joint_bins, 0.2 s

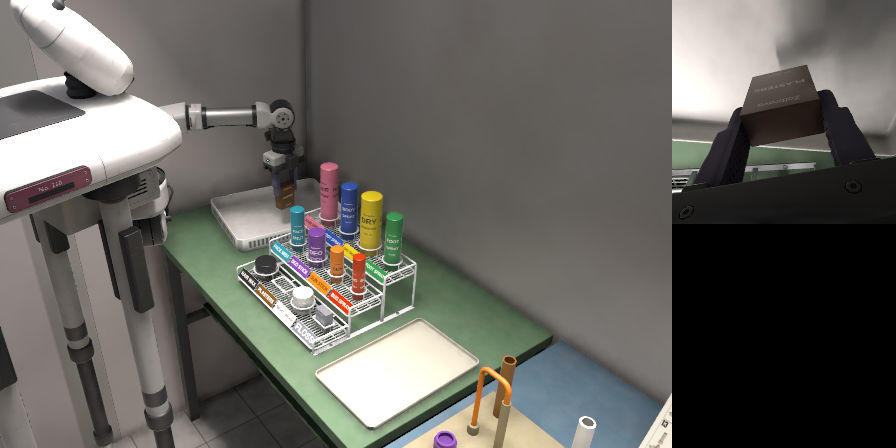R joints -59 102 89 98 78 88 54, 756 81 122, 1 0 -100, 100 -7 1, 50. Torso joints 587. Base. Camera -381 -1081 958, 66 56 -51, 65 -76 1

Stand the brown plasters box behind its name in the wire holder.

120 131 121 150 125 130 143 108 128 128 128 128
